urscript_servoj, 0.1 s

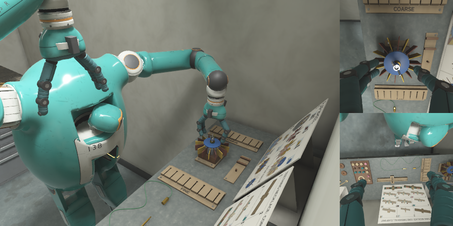R joints 119 63 -45 114 135 -115 5, 270 -140 436, 0 1 -100, 0 100 1, 126, tips 0 -75 146, 12 74 147, -12 74 147. L joints 53 82 -39 119 -92 93 46, 383 331 112, -1 1 -100, 100 -5 -1, 74, tips 0 46 145, 12 -45 146, -12 -45 147. Torso joints 472. Base. Camera 742 -399 660, -54 69 -48, 79 61 -2
servoj([2.0718, 1.1017, -0.7817, 1.9891, 2.3488, -2.0080, 0.0821]) # right
rq_move(0) # right
set_thumb([0.000, -0.075, 0.146]) # right
set_index([0.012, 0.074, 0.147]) # right
set_middle([-0.012, 0.074, 0.147]) # right
servoj([0.9177, 1.4303, -0.6760, 2.0857, -1.6063, 1.6160, 0.8100]) # left
rq_move(106) # left
set_thumb([0.000, 0.046, 0.145]) # left
set_index([0.012, -0.045, 0.146]) # left
set_middle([-0.012, -0.045, 0.147]) # left
set_torso([0.472])
set_base([0.000, 0.000, 0.0000])

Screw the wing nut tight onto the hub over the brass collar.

servoj([0.9172, 1.4302, -0.6753, 2.0844, -1.6062, 1.6161, 0.8207]) # left
set_thumb([0.000, 0.045, 0.145]) # left
set_index([0.012, -0.045, 0.147]) # left
set_base([0.000, 0.000, 0.0001])
